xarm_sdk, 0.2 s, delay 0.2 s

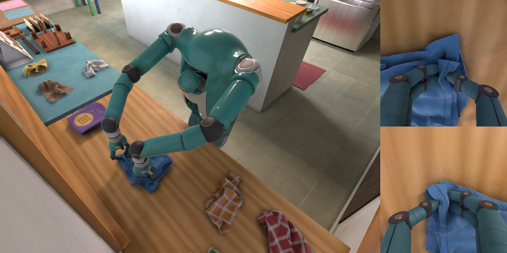R 563 -43 807, -1 2 -100, -100 -4 1, 13, tips 0 -14 141, 12 16 144, -12 17 144. L 547 141 806, 0 -2 -100, 100 3 0, 12, tips 0 14 141, 12 -16 144, -12 -16 144. Base. Camera 743 674 1761, -44 -50 -74, -75 67 0
right.set_servo_cartesian([563.2, -42.9, 807.1, 179.6, 1.3, -87.6])
right.set_gripper_position(87)
right.move_thumb(0.0, -13.7, 141.3)
right.move_index(11.5, 16.0, 144.0)
right.move_middle(-11.5, 16.5, 144.0)
left.set_servo_cartesian([547.4, 141.2, 806.3, 179.8, 0.9, 91.5])
left.set_gripper_position(82)
left.move_thumb(0.0, 13.5, 141.3)
left.move_index(11.5, -15.7, 143.8)
left.move_middle(-11.5, -15.9, 144.1)
base.move(0.0, 0.0, 0.0)

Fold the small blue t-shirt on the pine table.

right.set_servo_cartesian([560.5, -43.1, 806.2, 179.7, 1.3, -87.6])
right.set_gripper_position(51)
right.move_thumb(0.0, -12.8, 142.8)
right.move_index(11.5, 13.6, 144.8)
right.move_middle(-11.5, 13.2, 144.9)
left.set_servo_cartesian([544.8, 141.6, 806.3, 179.7, 0.9, 91.5])
left.set_gripper_position(54)
left.move_thumb(0.0, 12.7, 143.3)
left.move_index(11.5, -13.2, 145.1)
left.move_middle(-11.5, -13.4, 145.2)
